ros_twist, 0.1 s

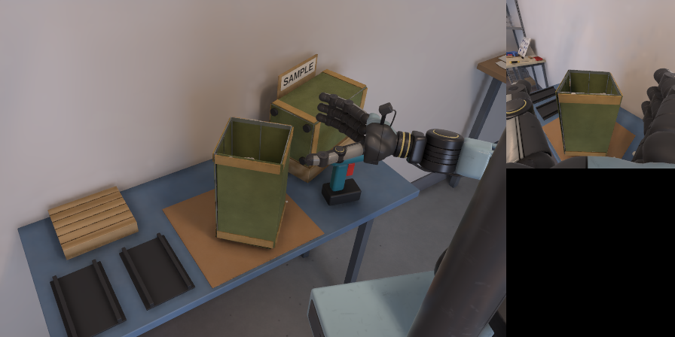R 573 103 359, 40 92 1, 92 -40 0, 152, tips 0 -106 168, 30 103 170, 0 103 170, -30 104 170. Base. Camera -243 426 986, 74 -16 -65, -19 -98 3

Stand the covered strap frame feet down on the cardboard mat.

finished: true
